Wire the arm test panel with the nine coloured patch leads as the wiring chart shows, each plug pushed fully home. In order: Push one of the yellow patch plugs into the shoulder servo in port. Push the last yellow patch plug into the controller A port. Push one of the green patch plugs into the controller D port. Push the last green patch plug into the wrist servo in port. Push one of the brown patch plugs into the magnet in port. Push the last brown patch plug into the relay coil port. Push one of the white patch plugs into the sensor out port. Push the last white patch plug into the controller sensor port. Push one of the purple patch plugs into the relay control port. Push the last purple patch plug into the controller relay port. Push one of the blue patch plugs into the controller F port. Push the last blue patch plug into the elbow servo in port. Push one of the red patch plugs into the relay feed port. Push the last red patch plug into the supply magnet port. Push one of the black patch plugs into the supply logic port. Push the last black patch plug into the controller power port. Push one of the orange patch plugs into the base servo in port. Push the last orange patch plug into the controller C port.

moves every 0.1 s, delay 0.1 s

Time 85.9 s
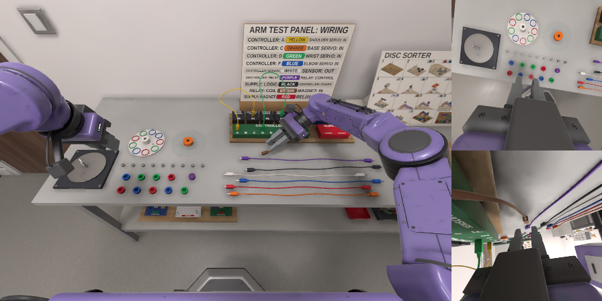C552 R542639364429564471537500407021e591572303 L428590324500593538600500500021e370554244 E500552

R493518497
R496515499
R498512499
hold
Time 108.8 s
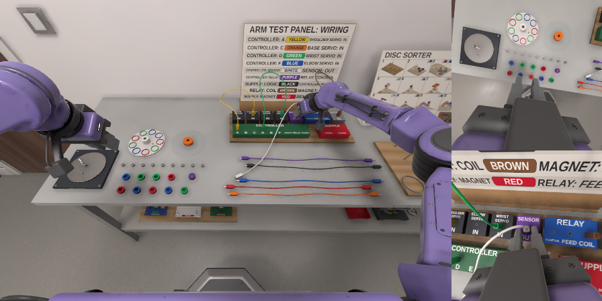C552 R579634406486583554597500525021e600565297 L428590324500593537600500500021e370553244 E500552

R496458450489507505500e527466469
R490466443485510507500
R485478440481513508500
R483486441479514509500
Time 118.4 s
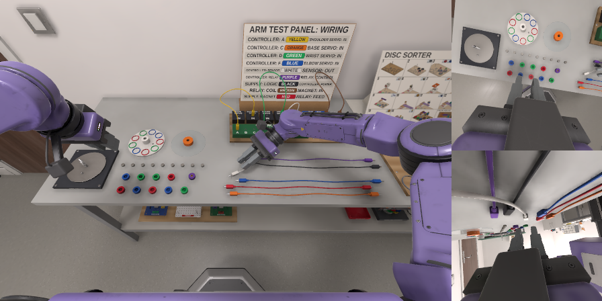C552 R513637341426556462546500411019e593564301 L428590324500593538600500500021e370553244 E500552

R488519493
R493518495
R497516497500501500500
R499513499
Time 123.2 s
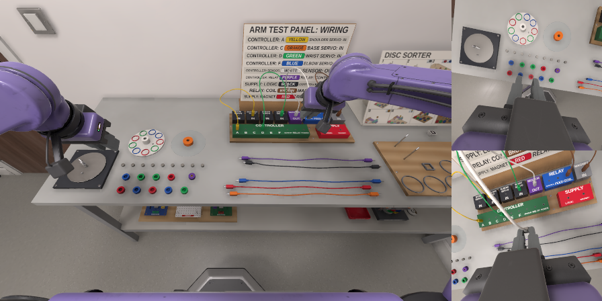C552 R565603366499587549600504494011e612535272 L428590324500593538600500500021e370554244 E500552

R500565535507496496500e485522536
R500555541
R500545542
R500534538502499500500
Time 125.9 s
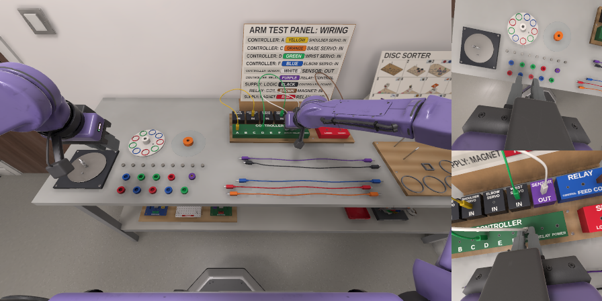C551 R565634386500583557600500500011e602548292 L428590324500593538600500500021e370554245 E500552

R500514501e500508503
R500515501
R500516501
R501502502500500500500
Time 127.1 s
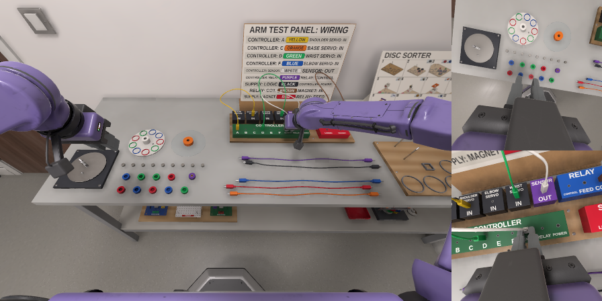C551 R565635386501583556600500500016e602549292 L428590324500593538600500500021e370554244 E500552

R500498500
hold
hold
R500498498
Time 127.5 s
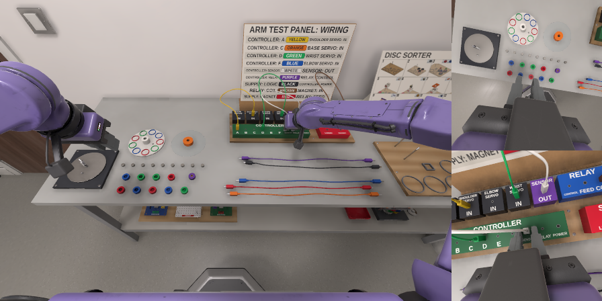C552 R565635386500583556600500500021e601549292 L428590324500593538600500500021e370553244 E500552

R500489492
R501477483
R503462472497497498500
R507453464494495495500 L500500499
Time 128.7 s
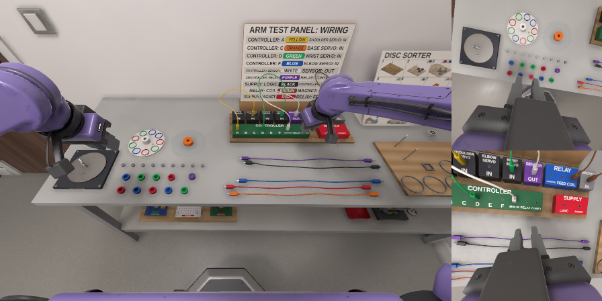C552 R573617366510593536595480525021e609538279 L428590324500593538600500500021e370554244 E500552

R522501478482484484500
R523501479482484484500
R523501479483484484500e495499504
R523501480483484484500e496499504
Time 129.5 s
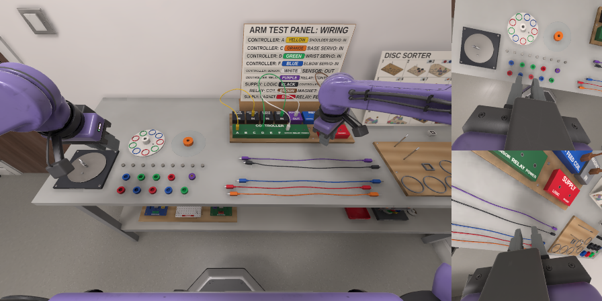C552 R587618353534594510571468563021e607537280 L428590324500593538600500500021e370554244 E500552

R531503485482484484500
R534503486482484484500
R536504490483484484500e498505506
R538504493483484484500e500507506
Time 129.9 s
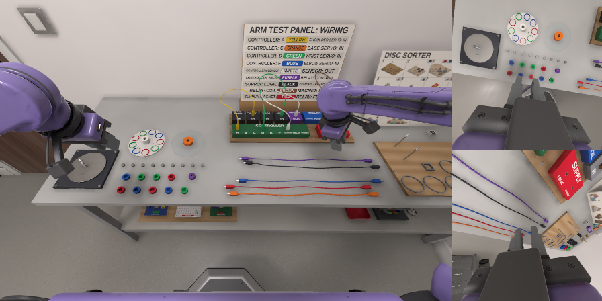C552 R596619349548588500554470579021e606536281 L428590324500593538600500500021e370554244 E500552

R540505497483485484500e499509508
R542505501483485484500e499510509
R543505505483485484500e498512510
R544507508484484484500e498514511
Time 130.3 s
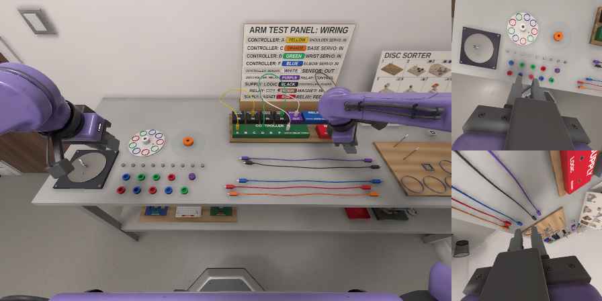C552 R608621347562578495536478591021e606539283 L428590324500593538600500500021e370554244 E500552

R544510511484484484500e498517512
R544514513484484484500e498521514
R540522514486486486500
R534530513488488488500
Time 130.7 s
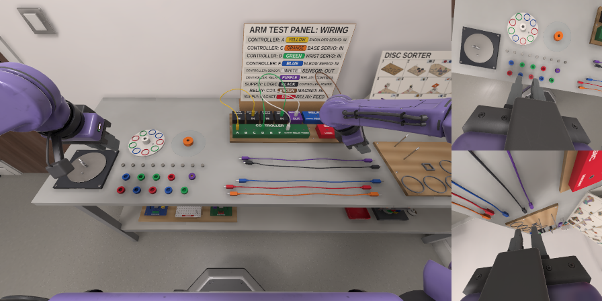C552 R621623350575566493518490598021e605543286 L428590324500593538600500500021e370554244 E500552

R525534510492491491500
R515533506
R507524503498497497500
hold
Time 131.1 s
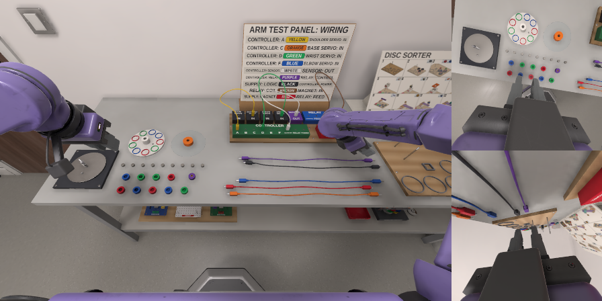C552 R630632353582556495507499600021e603551291 L428590324500593538600500500021e370554244 E500552

hold
hold
hold
hold
hold
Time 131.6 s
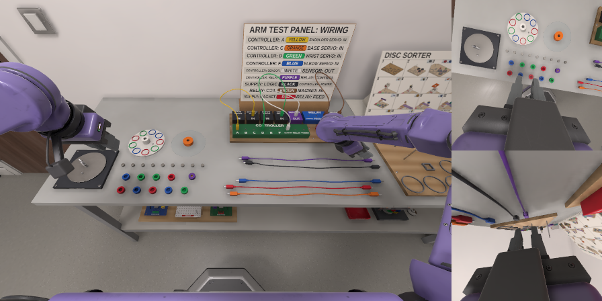C552 R630636354583555496505500600021e603553293 L428590324500593538600500500021e370554244 E500552

hold
R509504500
R516509500e508509497
R522515500
R521519500500499501500
R516521501
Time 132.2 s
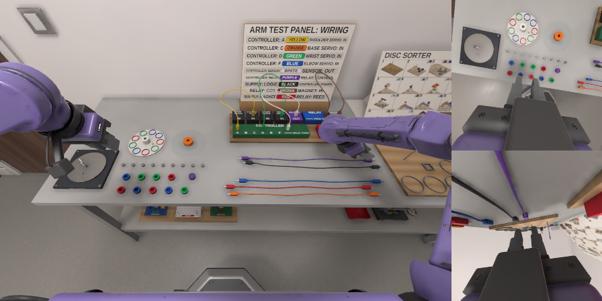C552 R634637354583556495506500600021e604555292 L428590324500593538600500500021e370554244 E500552

R510520500
R505517500
R502513500
R501508500
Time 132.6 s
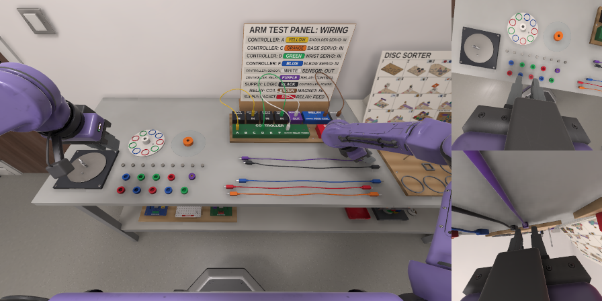C552 R638644354583556496505500600021e605559293 L428590324500593538600500500021e370554244 E500552

hold
R500502500
R500501500500500500479
hold
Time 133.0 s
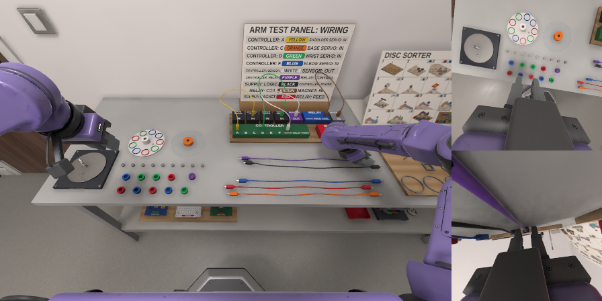C552 R638646354583556496505500600021e604560293 L428590324500593538600500500021e370554244 E500552

hold
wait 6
R500485499
R501470498501501501500e510483487
R503450495503503504500e518472477
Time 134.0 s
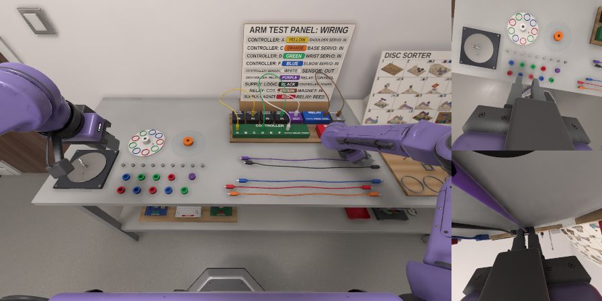C552 R638645354583556496505500600011e604560293 L428590324500593538600500500021e370554244 E500552

R506437492506506507500e523467468
R508430488509509511500e527465459
R510428486511511514500e528469454
R510431486513513516500e526475454
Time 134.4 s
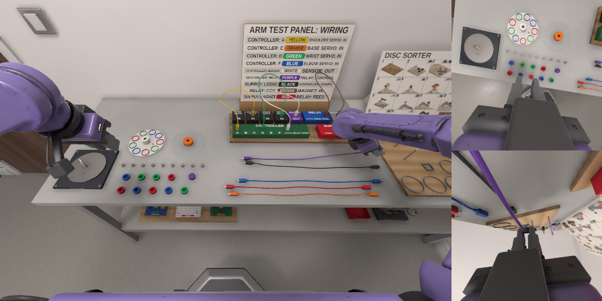C552 R639629352579561496509496600011e611551285 L428590324500593537600500500021e370554244 E500552

R508435488514514517500e522481458
R505441494514515518500e516487467
R500447500515515519500e509488477
R494456509515515519500e502491488
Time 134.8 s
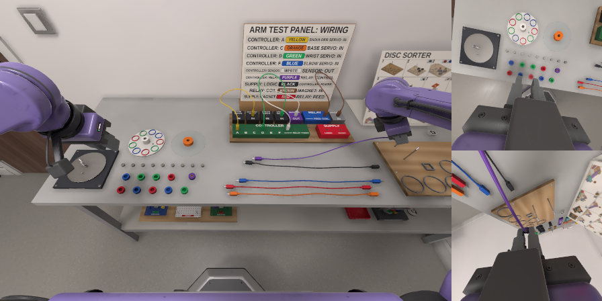C552 R642609349567574496523485596011e618544272 L428590324500593538600500500021e370554244 E500552

R487466517515514519500
R480479524515514518500
R475490529515514518500
R471502532515514519500
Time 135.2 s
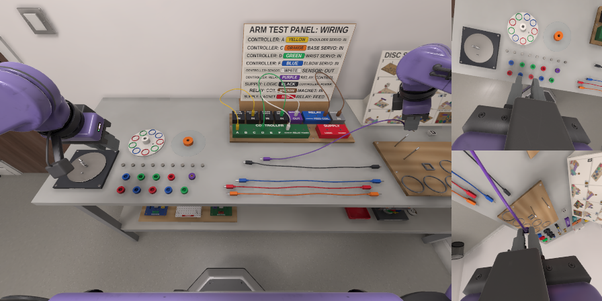C552 R639597352551586499541477588011e618541270 L428590324500593538600500500021e370554244 E500552

R469509534516514519500
R468515535516514519500
R467517536516514519500
R467519537516514519500
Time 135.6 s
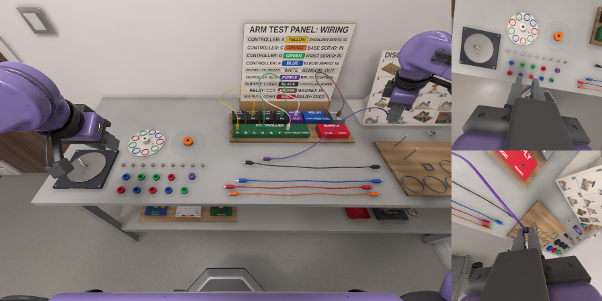C552 R630599362533594506558474577011e615541274 L428590324500593538600500500021e370554244 E500552

R467520537516514519500
R466521538516514519500e497514513
R466521538516514519500e498515513
R467522538516515519500e498516513
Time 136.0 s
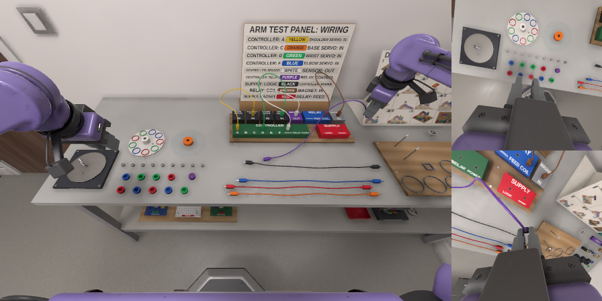C552 R620605373517597518574476563011e613544279 L428590324500593538600500500021e370554244 E500552

R467523538516515519500e497516513
R466525540516514519500e496518513
R465527541516514519500
R464530544516514519500
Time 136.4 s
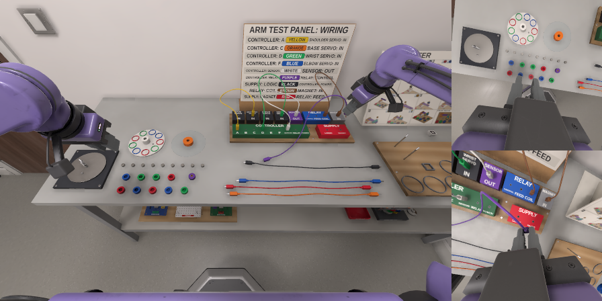C552 R610611384502595532586483547011e611549283 L428590324500593538600500500021e370554244 E500552

R465532545516514518500
R468534544514512516500
R472534542512510513500
R478532536509507509500
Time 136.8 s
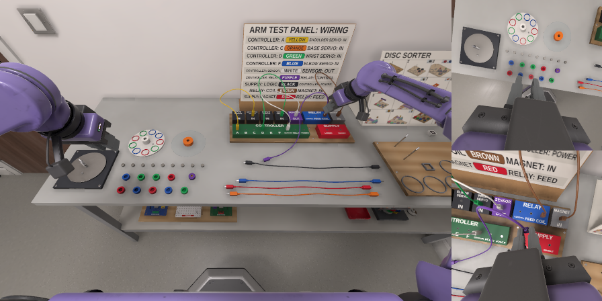C552 R599621397490588546594494532011e608556290 L428590324500593538600500500021e370554244 E500552

R484528528506505506500
R490519518
hold
hold
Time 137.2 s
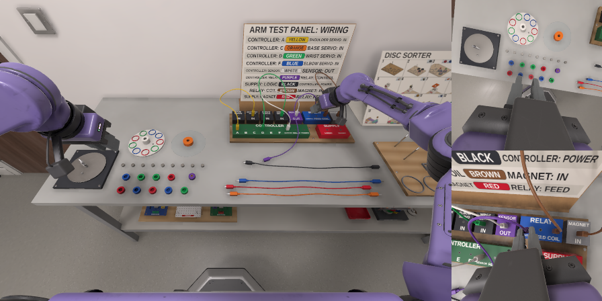C552 R594629407486583553597500526011e602563296 L428590324500593538600500500021e370554244 E500552

R500501501
hold
hold
hold
hold
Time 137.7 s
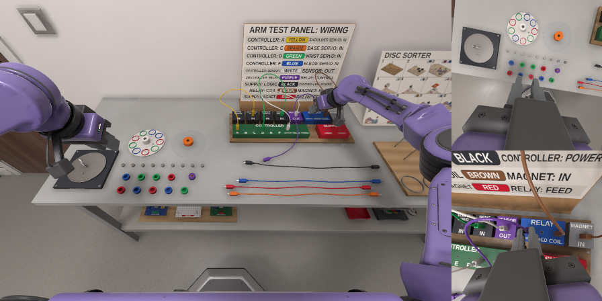C552 R593630408486583554597500526011e601564297 L428590324500593538600500500021e370554244 E500552

hold
R500501500
R500503500
R500505501
R500506500
R500506500
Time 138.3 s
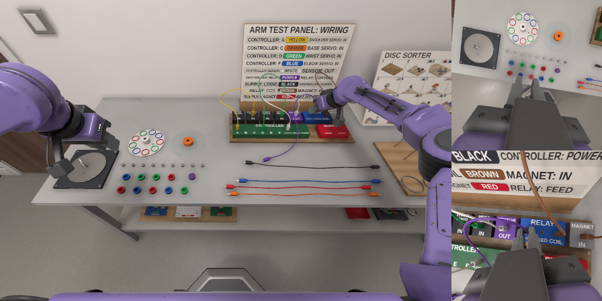C552 R593631408486583554597500526011e601565297 L428590324500593538600500500021e370554244 E500552

R500506500
R500506500
R500506500
R500508500
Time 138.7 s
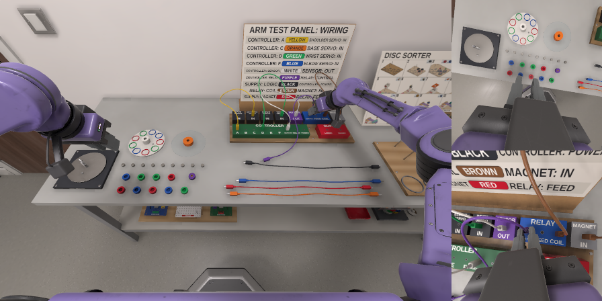C552 R593633408486583554597500526011e601566297 L428590324500593538600500500021e370554244 E500552

R500509500
R500510500
R500511501
R500511500
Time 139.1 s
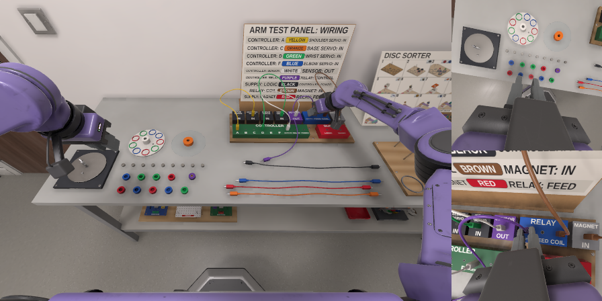C551 R593634408486583554597500526011e601566298 L428590324500593538600500500021e370554245 E500552

R500512500
R500514501
R500515501
R500517501
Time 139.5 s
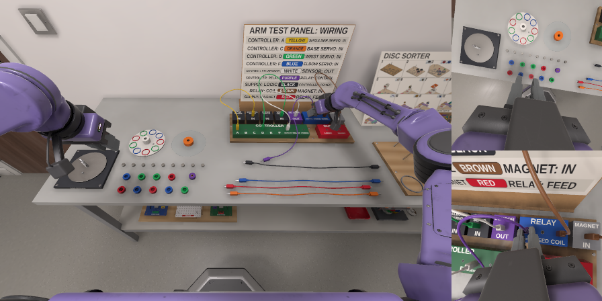C551 R594635409486582555597500525011e601567298 L428590324500593538600500500021e370554245 E500552

R500515500
R500517500
R500519500
R500521501
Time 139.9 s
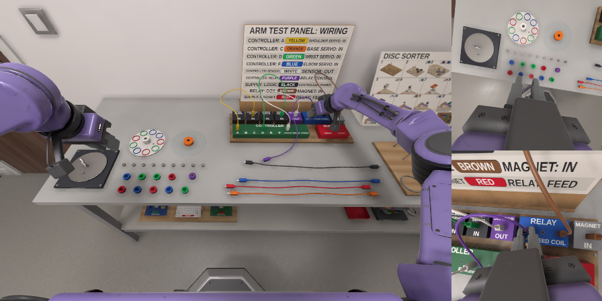C551 R594636409486582556597500525011e601568299 L428590324500593538600500500021e370554245 E500552

R501504502499500500500
R501504502498500500500
hold
hold
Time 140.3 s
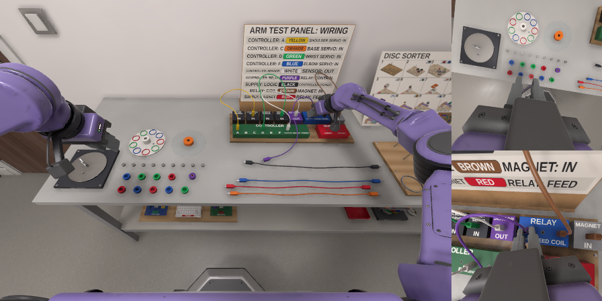C551 R594636408485582555597500525011e601567298 L428590324500593538600500500021e370554245 E500552

hold
hold
R500503500498500499510
R500502500
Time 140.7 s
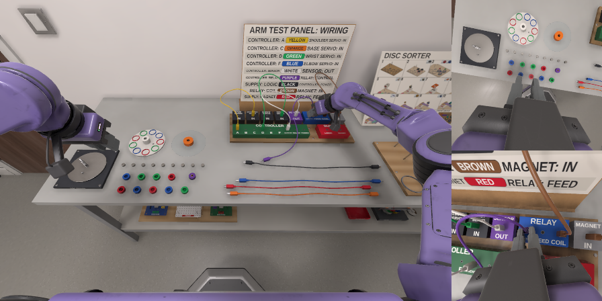C551 R594636408485582555597500525011e601567298 L428590324500593538600500500021e370554245 E500552

hold
hold
hold
R500497498
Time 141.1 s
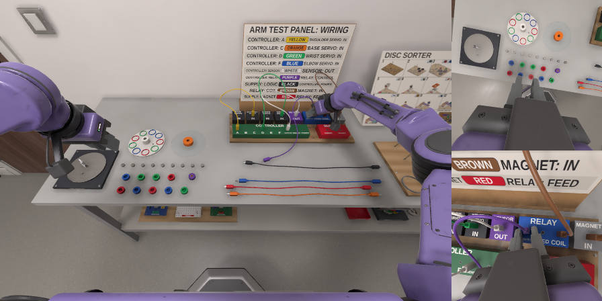C552 R593636408486583554597500525021e600567298 L428590324500593538600500500021e370554244 E500552

R502489493
R504478484500500501500
R504463471498502502500
R502454459494504504500
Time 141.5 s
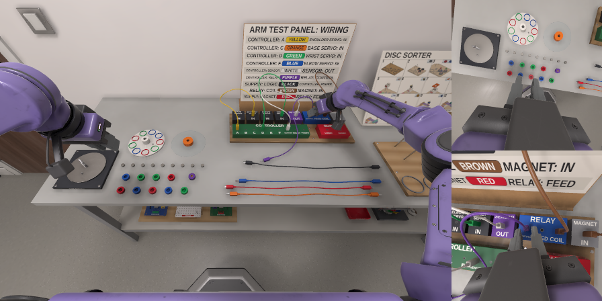C552 R594633405486583554597500525021e602564296 L428590324500593537600500500021e370554244 E500552

R497457450489508506500
R493467445484511508500e520464469
R489479445481514509500e515473474
R487488447479515510500
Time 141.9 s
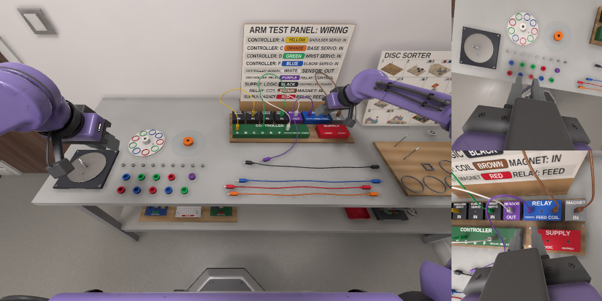C552 R593620392485587547598508517021e610552287 L428590324500593538600500500021e370554244 E500552

R486493449478515510500
R485497451478515511500
R484499452478515511500
R483500453478515511500
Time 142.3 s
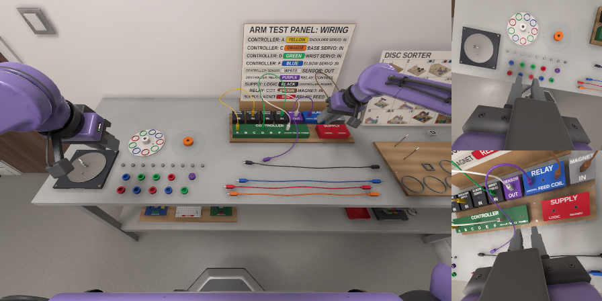C552 R589618377481594530598520499021e613546280 L428590324500593537600500500021e370554244 E500552

R483501455478515511500
R483501456478515511500
R482502457478516511500e505497492
R482503457478516511500
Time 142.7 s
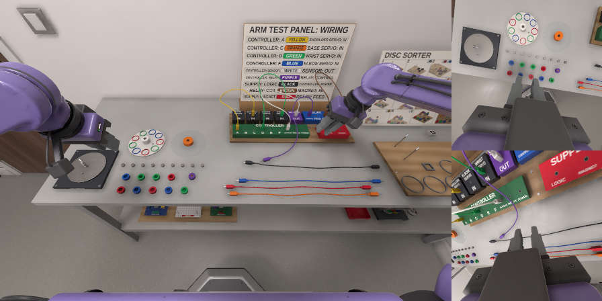C552 R584618363474596513594528479021e614543277 L428590324500593538600500500021e370554244 E500552

R480502459479516511500
R480503460479515511500
R478503462479515511500
R477503466478515511500
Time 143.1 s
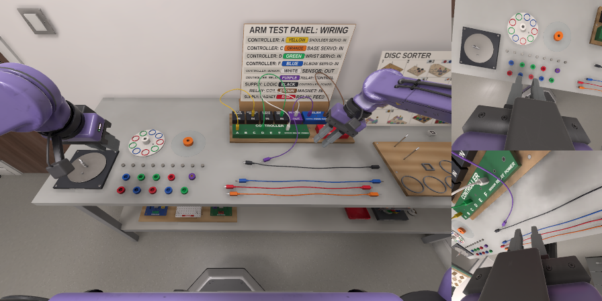C552 R579619351465594498585531458021e615542274 L428590324500593538600500500021e370554244 E500552

R475504470478515511500
R474504475478515511500
R472505482479515511500
R471505489479515511500
